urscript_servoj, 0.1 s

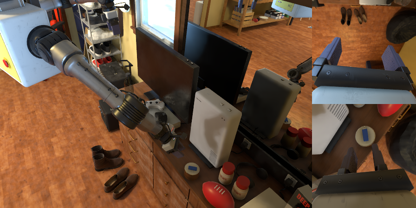R joints 9 71 -62 84 7 -50 -54, 325 -647 782, 30 -59 -75, -89 -45 0, 36. L joints 93 10 -80 98 92 -91 -119, 462 -74 1226, 5 -15 -99, -46 -88 11, 94. Torso joints 699. Base. Camera -338 -1047 1697, 60 51 -62, 65 -76 0
servoj([0.1619, 1.2321, -1.0835, 1.4719, 0.1278, -0.8765, -0.9430]) # right
rq_move(157) # right
servoj([1.6185, 0.1813, -1.4015, 1.7157, 1.5971, -1.5865, -2.0737]) # left
rq_move(0) # left
set_torso([0.699])
set_base([0.000, 0.000, 0.0000])

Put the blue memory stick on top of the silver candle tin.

halt
